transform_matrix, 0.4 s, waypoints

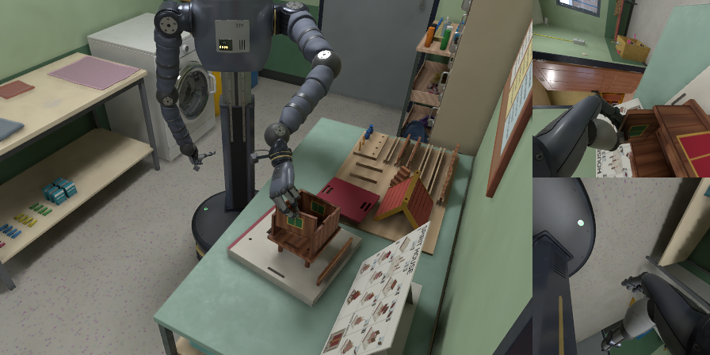R -157 -172 558, -63 68 -39, -27 -65 -71, 96, tips 15 -12 123, 21 106 124, 4 106 125, -13 107 122, -28 104 102. L 786 179 1045, 36 53 -76, -88 47 -9, 3, tips 15 -37 125, 24 -54 126, 7 -57 125, -10 -43 56, -22 -42 51. Base. Camera 1608 60 1821, -78 4 -62, 4 100 1
right matrix: 0.732 -0.266 -0.627 -0.157 0.342 -0.652 0.676 -0.172 -0.590 -0.709 -0.386 0.558; gripper: 0.096; thumb: 0.015 -0.012 0.123; index: 0.021 0.106 0.124; middle: 0.004 0.106 0.125; ring: -0.013 0.107 0.122; little: -0.028 0.104 0.102
left matrix: -0.315 -0.877 0.364 0.786 -0.700 0.474 0.535 0.179 -0.641 -0.086 -0.763 1.045; gripper: 0.003; thumb: 0.015 -0.037 0.125; index: 0.024 -0.054 0.126; middle: 0.007 -0.057 0.125; ring: -0.010 -0.043 0.056; little: -0.022 -0.042 0.051
base: 0.000 0.000 0.000

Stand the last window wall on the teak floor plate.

right matrix: 0.733 -0.262 -0.628 -0.156 0.343 -0.656 0.673 -0.173 -0.588 -0.708 -0.391 0.558
left matrix: -0.418 -0.793 0.444 0.795 -0.645 0.603 0.470 0.174 -0.640 -0.090 -0.763 1.017; gripper: 0.000; thumb: 0.018 -0.050 0.121; index: 0.022 -0.047 0.124; middle: 0.006 -0.052 0.123; ring: -0.011 -0.042 0.056; little: -0.021 -0.042 0.051
base: 0.000 0.000 0.001
